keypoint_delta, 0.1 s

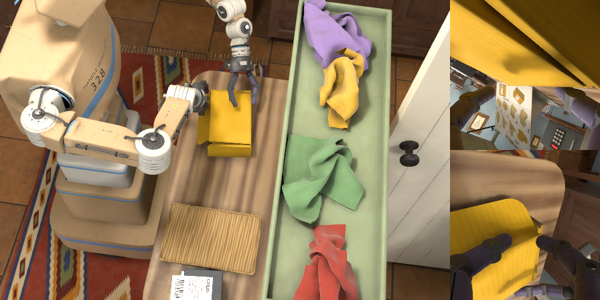R -47 1545 1040, 24 80 55, 5 -57 82, 26, tips 0 -22 146, 0 20 146. L 80 1552 1030, 8 57 -81, 76 49 42, 66, tips 0 41 146, 0 -41 147. Base. Camera 1646, 1 88 48, 100 -1 0

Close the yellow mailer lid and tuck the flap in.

R510489499501498504500503497t500501499i500500500 L502498498492502501509497499t500499500i500501500 B500500500
